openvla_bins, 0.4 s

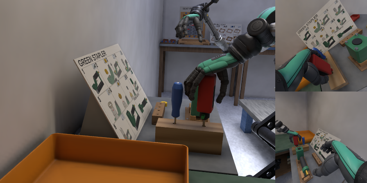R 231 -232 1159, 6 92 -39, -83 -17 -54, 76, tips 15 1 125, 21 92 125, 4 92 125, -12 93 122, -28 93 108. L 191 14 786, -11 95 30, 97 17 -17, 62, tips 15 -7 124, 21 -84 125, 4 -85 125, -12 -82 122, -27 -85 110. Base. Camera 1186, 2 -96 -27

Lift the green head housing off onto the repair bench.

128 133 120 134 134 128 202 128 128 128 128 128 128 128 128 128 128 128 128 128 128 128 129 116 124 128 128 128 163 128 128 128 128 128 128 128 128 128 128 127 128 128 127 128 128 128 128
